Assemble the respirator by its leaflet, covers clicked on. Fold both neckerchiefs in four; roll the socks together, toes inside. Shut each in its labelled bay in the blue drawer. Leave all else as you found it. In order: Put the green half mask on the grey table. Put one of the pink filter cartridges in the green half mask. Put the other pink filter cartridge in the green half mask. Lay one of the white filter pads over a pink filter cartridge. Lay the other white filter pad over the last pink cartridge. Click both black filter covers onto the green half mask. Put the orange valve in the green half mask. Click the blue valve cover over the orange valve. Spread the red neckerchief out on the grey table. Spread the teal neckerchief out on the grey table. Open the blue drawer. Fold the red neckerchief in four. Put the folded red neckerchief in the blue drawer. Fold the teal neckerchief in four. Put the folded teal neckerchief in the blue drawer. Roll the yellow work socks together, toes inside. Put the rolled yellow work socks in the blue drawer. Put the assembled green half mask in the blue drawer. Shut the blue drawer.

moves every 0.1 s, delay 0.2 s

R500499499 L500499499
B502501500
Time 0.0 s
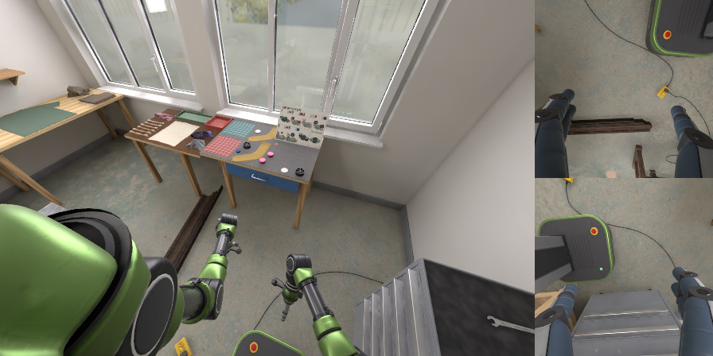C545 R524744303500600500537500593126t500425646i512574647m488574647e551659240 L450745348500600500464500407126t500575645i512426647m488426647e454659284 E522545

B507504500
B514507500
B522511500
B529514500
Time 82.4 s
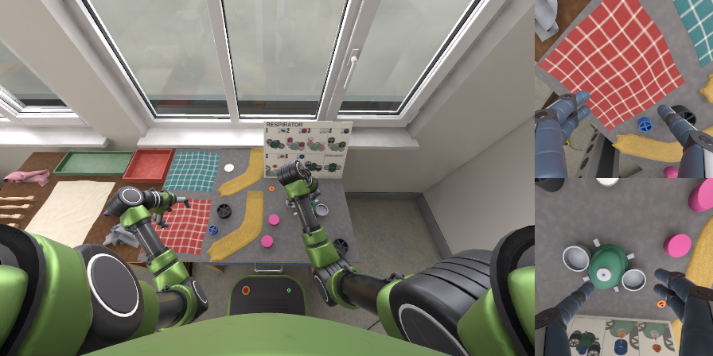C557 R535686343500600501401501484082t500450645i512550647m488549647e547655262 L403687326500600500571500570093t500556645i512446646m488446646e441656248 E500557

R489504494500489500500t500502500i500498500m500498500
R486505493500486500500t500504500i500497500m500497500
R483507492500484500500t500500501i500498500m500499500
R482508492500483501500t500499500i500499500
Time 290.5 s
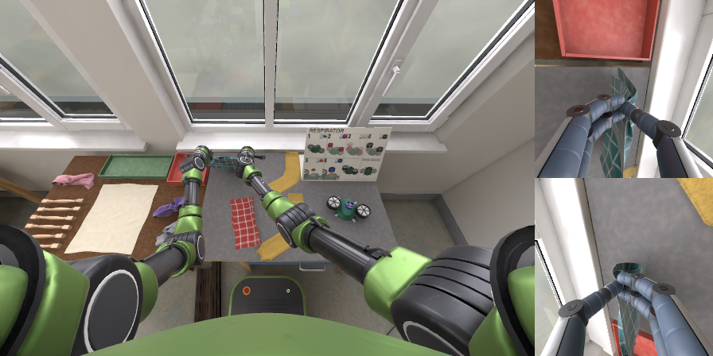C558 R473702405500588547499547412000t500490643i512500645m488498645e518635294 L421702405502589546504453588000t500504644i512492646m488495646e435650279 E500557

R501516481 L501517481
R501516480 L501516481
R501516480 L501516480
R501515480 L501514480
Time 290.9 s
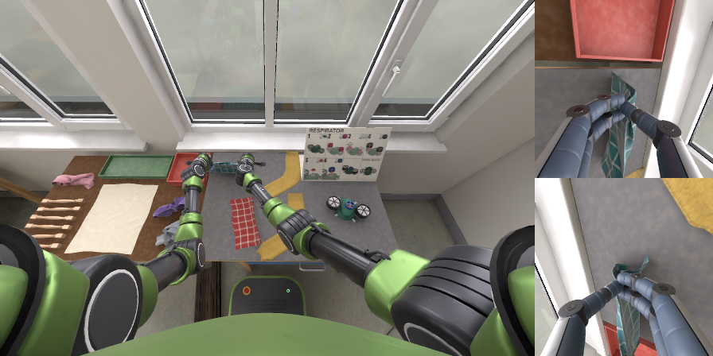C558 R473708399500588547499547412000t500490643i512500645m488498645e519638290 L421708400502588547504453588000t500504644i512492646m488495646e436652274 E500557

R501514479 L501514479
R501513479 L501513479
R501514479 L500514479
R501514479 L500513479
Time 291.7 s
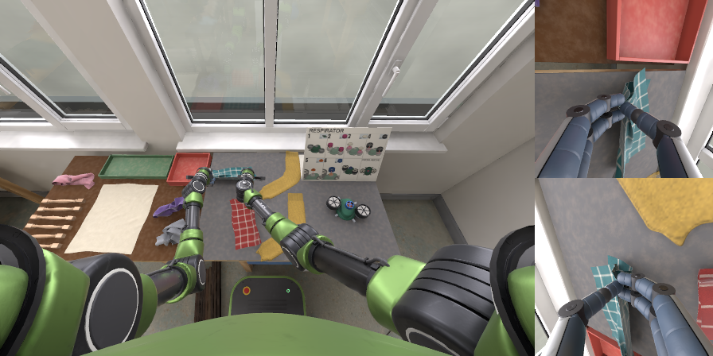C558 R473718386500588547499547412000t500490643i512500645m488498645e522644281 L421718386502589546504453588000t500504644i512492646m488495646e437655263 E500557

R501511483 L500511483
R501509486 L500509486
R501506489 L501507489
R501503493 L501504493
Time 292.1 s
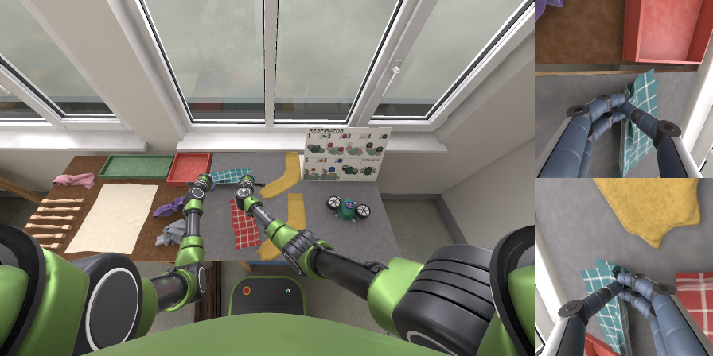C558 R473722380500588547499547412000t500490643i512500645m488498645e523646278 L421722381502588547504453588000t500504644i512492646m488495646e438656258 E500557

hold
R501500498
hold
hold
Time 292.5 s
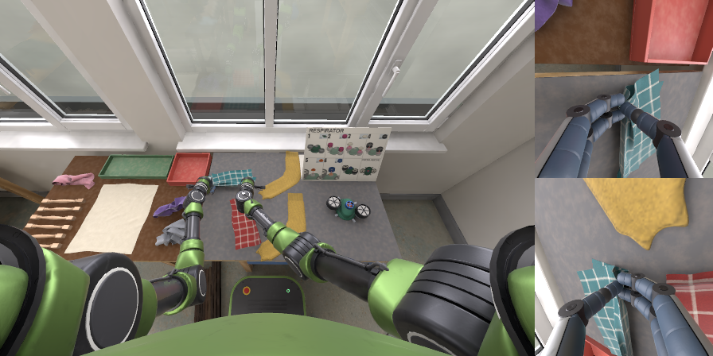C558 R473724379500588547499547412000t500490643i512500645m488498645e524647277 L421723379502588547504453588000t500504644i512492646m488495646e438656257 E500557

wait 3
Rt500513494i500491495m500490494
Rt500503498i500503499m500503498
Rt500492501i500517501m500518501
Rt500487503i500521502m500521502
Rt500486503i500519502m500521502
Rt500492502i500510501m500511501
Rt500497500i500503500
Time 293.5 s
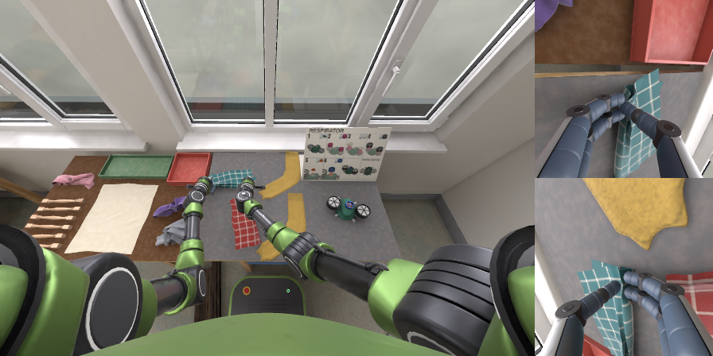C558 R473724379500588547499547412022t500479645i512519646m488518647e524647277 L421723379502588547504453588000t500504644i512492646m488495646e438656257 E500557

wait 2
R501498499
hold
R501498497t500501500
R501498495
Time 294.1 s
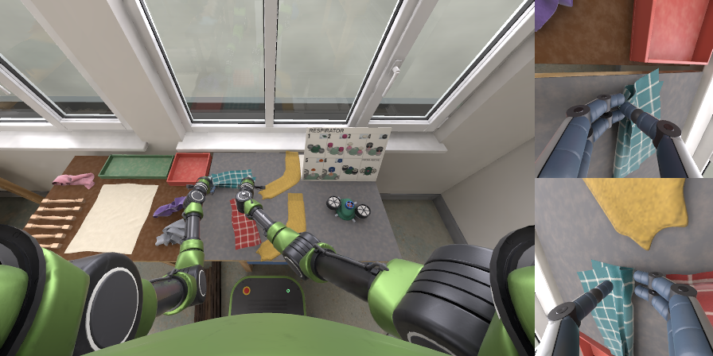C558 R473723379500588547499547412028t500476645i512522647m488522647e524647277 L421723379502588547504453588000t500504644i512492646m488495646e438656257 E500557

R500498492
R500496490
R500494488
R501491487
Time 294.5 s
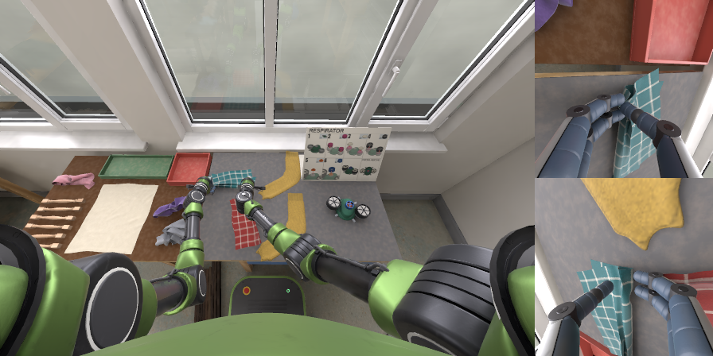C558 R473723377500588547499547412028t500477645i512522647m488522647e525648275 L421723379502588547504453588000t500504644i512492646m488495646e438656257 E500557

R501486489
R501479491
R501473495
R501472498
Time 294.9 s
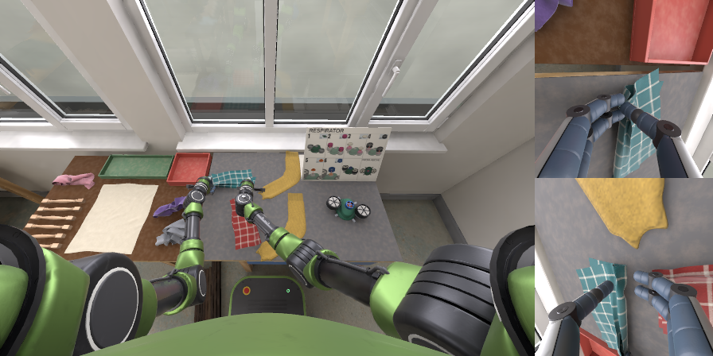C558 R473720373500588547499547412028t500477645i512522647m488522647e528650271 L421723379502588547504453588000t500504644i512492646m488495646e438656257 E500557

R501476501
R500483503
hold
hold
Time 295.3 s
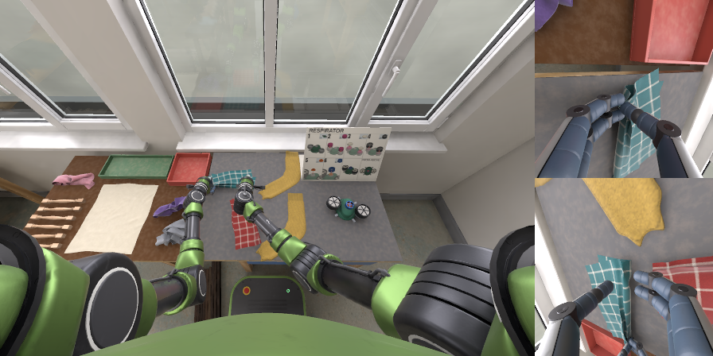C558 R473711373500588547499547412028t500477645i512522647m488522647e529651269 L421723379502588547504453588000t500504644i512492646m488495646e438656257 E500557

hold
hold
R501498499
L501498499
Re500505500 Le500504499
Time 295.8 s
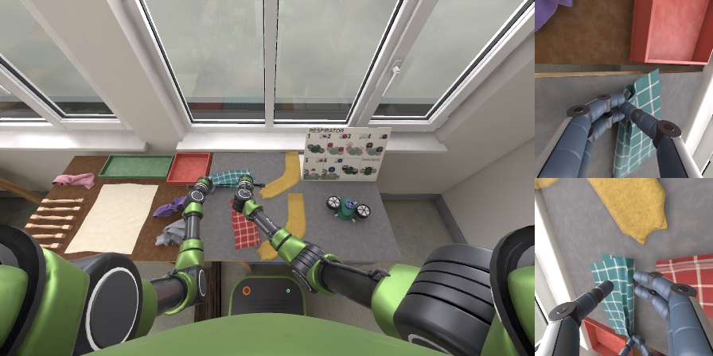C558 R472710374500588547499547412028t500477645i512522647m488522647e529651269 L421723379502588547504453588000t500504644i512492646m488495646e438656257 E500557

Re501509499 Le500509498
Re501513499 Le501513497
Re502515498 Le501515497
Re502518498 Le501517497
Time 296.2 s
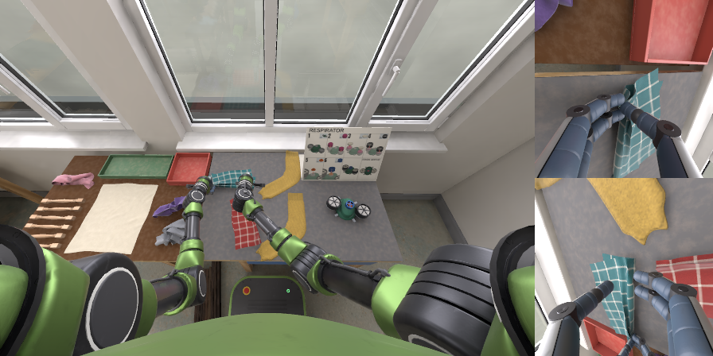C558 R472709374500588547499547412028t500477645i512522647m488522647e529653269 L421723379502589546503453588000t500504644i512492646m488495646e438658256 E500557

R501498499e502520498 Le501520497
Re501523499 Le501522497
Re501525499 Le501524497
Re500526500 L500498499e501526497
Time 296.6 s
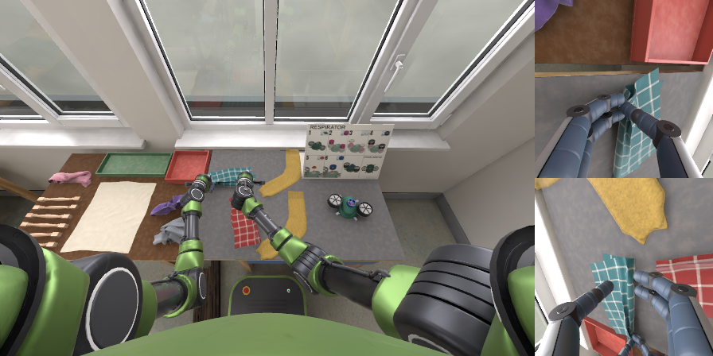C558 R480703370500588547499547412028t500477645i512522647m488522647e538653265 L428716375502588547503453588000t500504644i512492646m488495646e446658251 E500557

Re500526500 Le501527498
Re500526501 Le500527498
Re499526501 Le500527499
Re499526501 Le500527500
